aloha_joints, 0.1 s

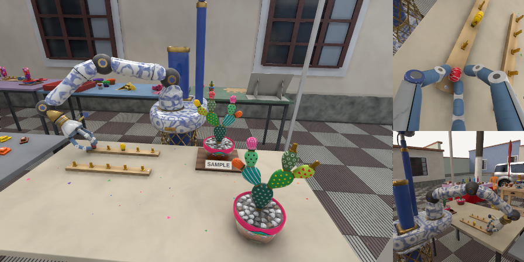R joints 64 71 14 61 9 89 -61, 377 -317 43, -5 71 -70, 100 7 0, 25, tips 0 -23 146, 17 10 147, -17 10 147. Torso joints 582. Base. Camera 1137 298 506, -90 -12 -41, -14 99 2
[1.110, 1.234, 0.253, 1.070, 0.150, 1.547, -1.067, 0.18, 0.000, -0.023, 0.146, 0.017, 0.010, 0.147, -0.017, 0.010, 0.147, 0.582, 0.000, 0.000, 0.000]

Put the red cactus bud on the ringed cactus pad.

[1.110, 1.233, 0.252, 1.072, 0.150, 1.544, -1.066, 0.13, 0.000, -0.024, 0.147, 0.012, 0.007, 0.147, -0.012, 0.007, 0.147, 0.582, 0.000, 0.000, 0.000]
